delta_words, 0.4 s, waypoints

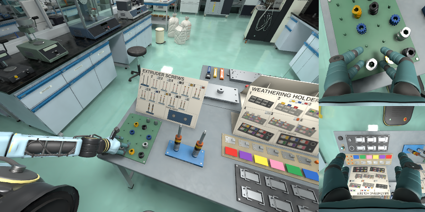R 502 255 73, 0 100 0, -95 0 32, 112, tips 19 -66 131, 19 66 131, -19 66 131, -19 -66 131. L -193 645 340, 34 81 48, 81 0 -58, 36, tips 19 26 131, 19 -26 131, -19 -26 131, -19 27 131. Base. Head 19 46. Camera 687, 0 72 70, 100 0 0

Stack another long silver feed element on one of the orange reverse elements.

R right 0 L down 4 near 1 tipaway 0t500500500i500500500m500504500r500496500 B500500500
